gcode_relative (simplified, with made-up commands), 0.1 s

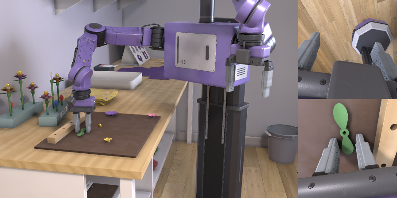R 550 -212 22, 0 0 -100, 62 -79 0, 31. L 455 402 254, 0 0 -100, 0 -100 0, 94. Base. Camera 1353 845 484, -72 -64 -26, -67 74 0

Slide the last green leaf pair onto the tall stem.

T1 G91 G1 X0.0 Y0.0 Z0.0 A0.0 B0.0 C0.0 S17.2
